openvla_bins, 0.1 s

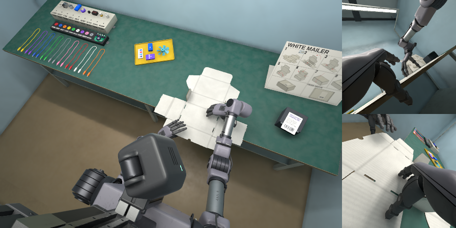R 286 23 1148, 9 37 93, -90 -38 23, 96, tips 15 -12 123, 26 105 124, 5 108 125, -16 106 122, -40 102 103. L 60 108 1132, 86 -18 49, -34 52 78, 96, tips 15 12 123, 26 -105 124, 5 -107 125, -16 -107 122, -40 -102 103. Base. Camera 1109, -10 -38 -92

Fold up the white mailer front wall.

128 128 128 128 128 128 255 128 128 128 128 128 128 128 127 128 128 128 128 128 128 128 128 126 124 128 127 130 255 128 128 128 128 128 128 128 128 128 128 128 128 128 128 128 128 128 128
